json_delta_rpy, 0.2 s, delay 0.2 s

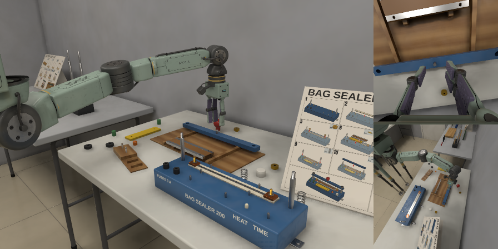R 910 -58 89, 0 0 -100, 19 98 0, 45. Base. Camera 83 -788 462, 64 70 -33, 73 -68 -4

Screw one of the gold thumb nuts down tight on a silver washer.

{"base": {"forward": 7.4, "left": 0.8, "turn_left": 0.0}}
